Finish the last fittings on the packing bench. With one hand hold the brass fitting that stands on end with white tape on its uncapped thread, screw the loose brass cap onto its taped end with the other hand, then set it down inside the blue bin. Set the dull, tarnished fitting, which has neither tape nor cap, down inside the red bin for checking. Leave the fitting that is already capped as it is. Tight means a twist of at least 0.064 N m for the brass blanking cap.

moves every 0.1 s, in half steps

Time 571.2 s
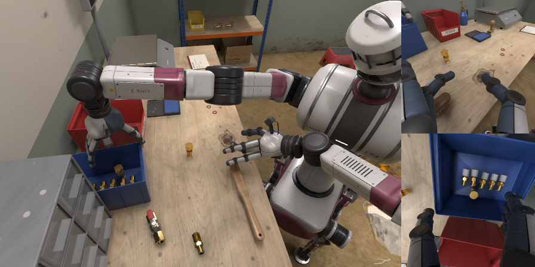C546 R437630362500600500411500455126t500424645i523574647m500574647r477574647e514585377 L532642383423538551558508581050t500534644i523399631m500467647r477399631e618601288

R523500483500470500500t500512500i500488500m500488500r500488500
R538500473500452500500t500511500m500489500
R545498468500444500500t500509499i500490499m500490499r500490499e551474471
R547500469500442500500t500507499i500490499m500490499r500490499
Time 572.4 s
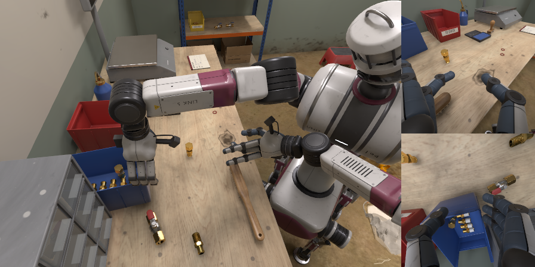C546 R465630344500600500509500400063t500454645i523535647m500534647r477535647e541573364 L532642383423538551558508581050t500534644i523399631m500467647r477399631e619601288

R541502468501444498500t500510500i500496500m500497500r500496500
R542504466501444498500t500511500
R541504463500442500500t500501500i500498500r500499500e528484499
R540504465500442500500t500505499i500496499m500496499r500496499e525476509
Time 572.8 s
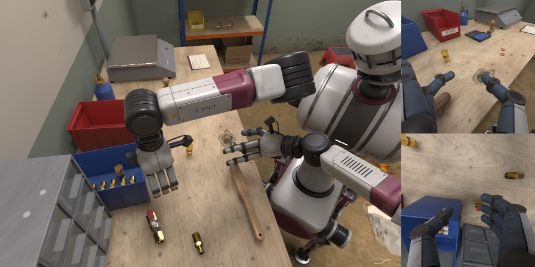C546 R474631336500600500550500413052t500462645i523531647m500532647r477532647e548571363 L532642383423538551558508581050t500534644i523399631m500467647r477399631e619601288

R538504464500444500500t500505500i500499500m500499500r500499500e518476512
R538508461500444500500t500505499i500498500m500498500r500498500e515480510
R537508459500444500500t500502500i500501500m500501500r500501500e510482510
R537508459498444499500t500502500i500501500r500501500e508488507
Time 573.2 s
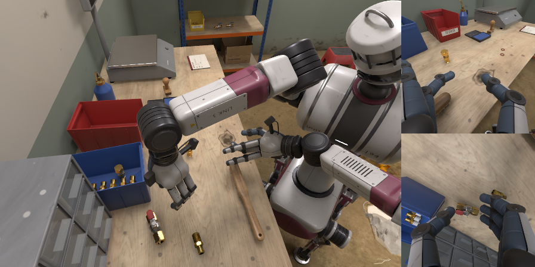C546 R481633329500600500578501437047t500466645i523530647m500530646r477530646e552566365 L532642383423538551558508581050t500534644i523399631m500467647r477399631e619601288

R534508459498444499500m500501500e506492506
R535512458501444498500e503496504
R533512457500444500500
R533510457500444500500e504500500
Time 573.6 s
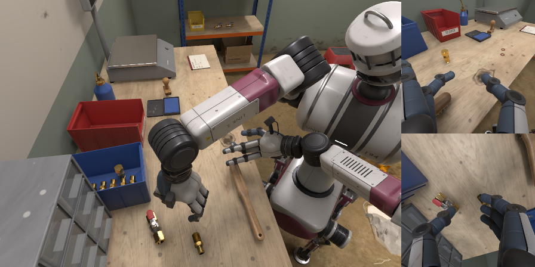C546 R489635319500600500598500479046t500467645i523531646m500531646r477531646e553565365 L532642383423538551558508581050t500534644i523399631m500467647r477399631e618601288

R535510458500444500500e496500500
R532514458498444499500e501502498
R529518461498444499500e502508492
R526528466500450500500e497512489
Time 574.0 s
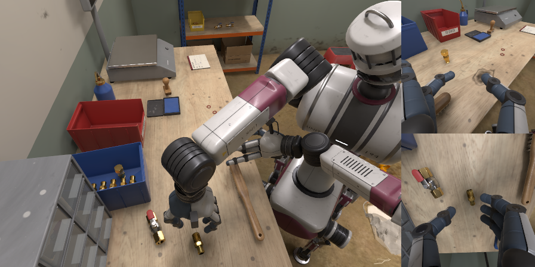C546 R495638311500600500599500516046t500467645i523531646m500531646r477531646e553566364 L532642383423538551558508581050t500534644i523399631m500467647r477399631e618601288

R521550475500466500500e492514489
R514566483500484500500e492516489
R508566490498494499500
R502550497
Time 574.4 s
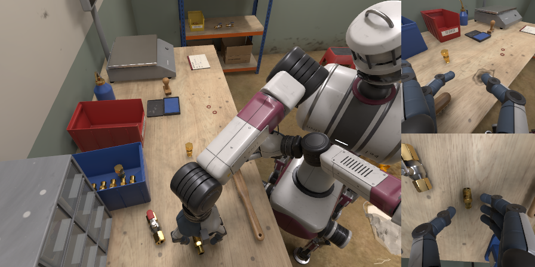C546 R498651307500600500595500532046t500467645i523531646m500531646r477531646e552570362 L532642383423538551558508581050t500534644i523399631m500467647r477399631e619601288

R499528502
hold
R500500500
hold
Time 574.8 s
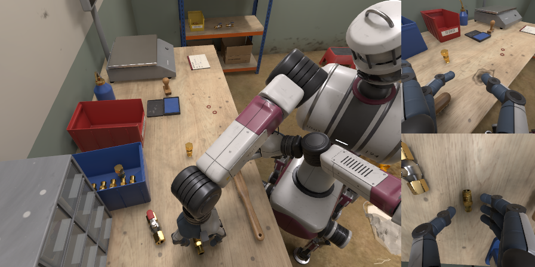C546 R498653307500600500595500532046t500467645i523531646m500531646r477531646e551571362 L532642383423538551558508581050t500534644i523399631m500467647r477399631e619601288

Rt500503500i500498500m500498500r500498500
R499514502t500505500i500495500m500495500r500495500
R498532503500502500500t500505500
R498538503t500502500i500499500m500499500r500499500
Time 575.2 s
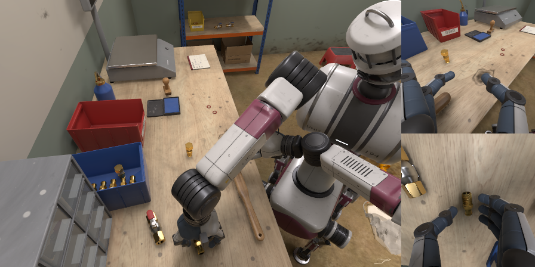C546 R498658308500600500595500531038t500471645i523527646m500527646r477527646e551572361 L532642383423538551558508581050t500534644i523399631m500467647r477399631e619601288

R499534502t500505499i500498500m500498500r500498500
R500524500t500501500i500499500m500500501r500499500
R500518500t500505499i500497500m500498500r500497500
R500512500t500500501i500499500m500499500r500499500
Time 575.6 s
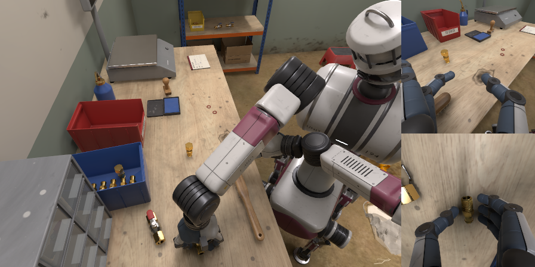C546 R498662308500600500595500531036t500473645i523526646m500527647r477526646e550574360 L532642383423538551558508581050t500534644i523399631m500467647r477399631e619601288

hold
Rt500499500i500501500
Rt500505500i500494500m500493500r500494500
Ri500490500m500489500r500490500
Ri500494500m500493500r500494500
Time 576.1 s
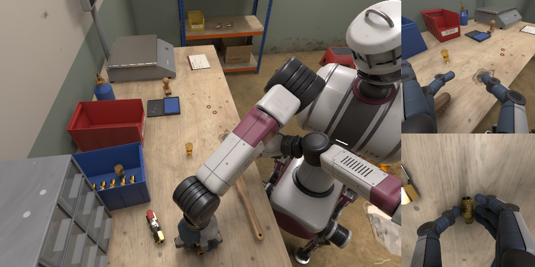C546 R498663308500600500595500531028t500476645i523521647m500521647r477521646e550574359 L532642383423538551558508581050t500534644i523399631m500467647r477399631e619601288

Rt500505500i500495500m500495500r500495500
Rt500505500i500497500m500497500r500497500
Rt500501500i500499500m500499500r500500501
Rt500504498i500499499m500497498r500499499
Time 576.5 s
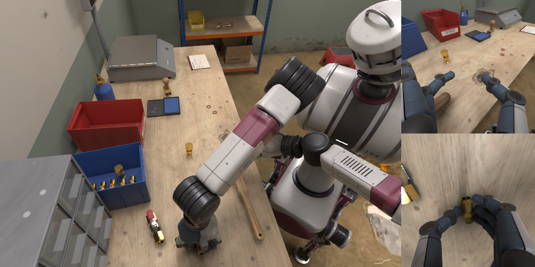C546 R498663308500600500595500531022t500479645i523517647m500518647r477517647e550574359 L532642383423538551558508581050t500534644i523399631m500467647r477399631e619601288

Rt500508497i500497499m500495498r500497499
Rt500511496i500496498m500494498r500496498
hold
Ri500495499m500493498r500496499
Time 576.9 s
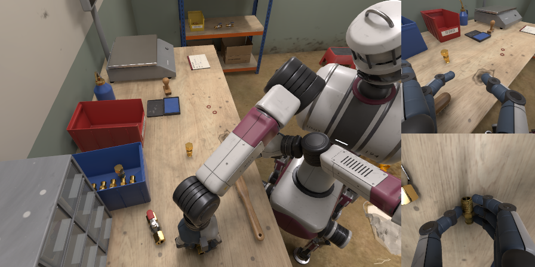C546 R498663308500600500595500531020t500480644i523516646m500518646r477516646e550574359 L532642383423538551558508581050t500534644i523399631m500467647r477399631e619601288

Ri500496499
hold
R500496500
R497460505
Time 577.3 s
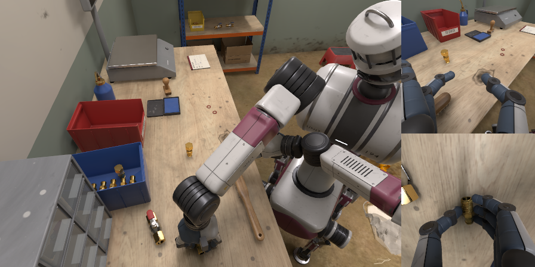C546 R498662308500600500595500531020t500480644i523515646m500518646r477516646e551574359 L532643383423538551558508581050t500534644i523399631m500467647r477399631e619601288

R494416515500496500500e506462526
R484410549500482500500
R471436585502464501500e506444547
R462456605502454501500e512452541
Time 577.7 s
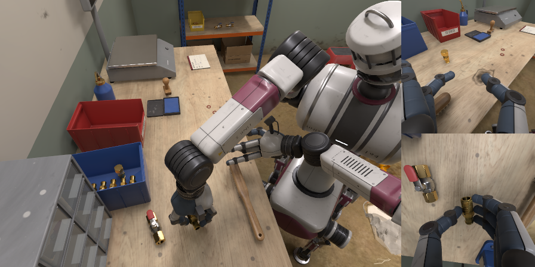C546 R493646321500600500588500547020t500480644i523515646m500518646r477516646e552564367 L532642383423538551558508581050t500534644i523399631m500467647r477399631e619601288

R462464609501452498500e513462535
R463466612501454498500e517470528
R462468614502454501500e514480517
R462474614502454501500e507484516
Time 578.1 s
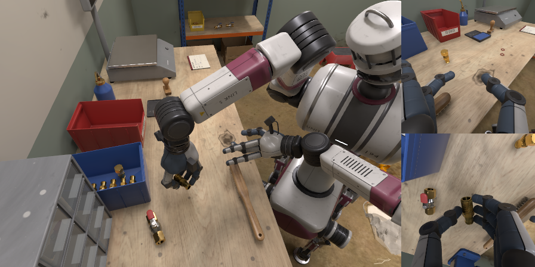C546 R486639341500600499570500571020t500480644i523515646m500518646r477516646e555557374 L532642383423538551558508581050t500534644i523399631m500467647r477399631e619601288

R460482613502456501500e498490512
R459492615502458501500e491500504
R459500615502460501500e483508497
R459504615502460501500e476514494
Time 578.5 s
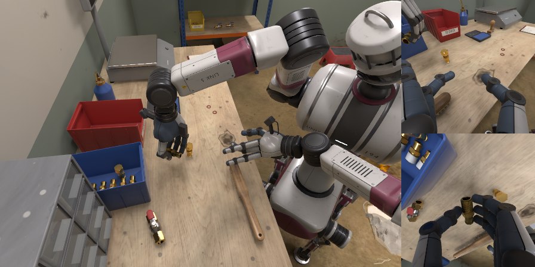C546 R476637369500600499542501591020t500480644i523515646m500518646r477516646e553556376 L532642383423538551558508581050t500534644i523399631m500467647r477399631e618601288

R461502616502460501500e466516495
R461502616502460501500e457522495
R461504616502460501500e450526495
R457506614503460499500e439532498
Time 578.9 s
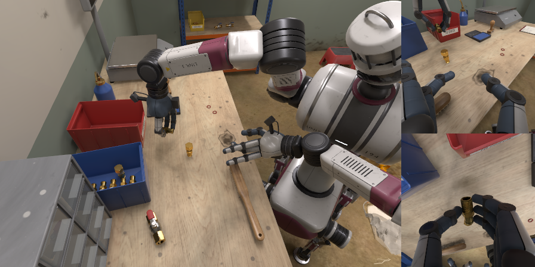C546 R468638393500600499514501599020t500480644i523515646m500518646r477516646e544560375 L532642383423538551558508581050t500534644i523399631m500467647r477399631e618601288

R454504612502460501500e432530510
R433506591502466501500e421526531
R409508564502476501500
R388510532502488501500
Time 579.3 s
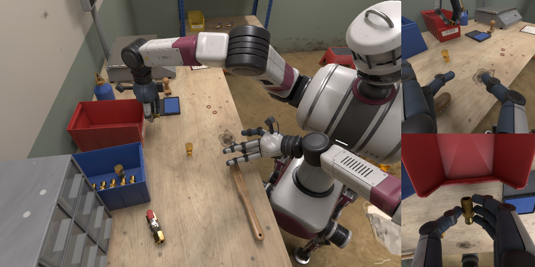C546 R455639410500600500493500600020t500480644i523515646m500518646r477516646e527565382 L532642383423538551558508581050t500534644i523399631m500467647r477399631e619601288

R384512507
R397532491
R419560489499500502500
R449574492
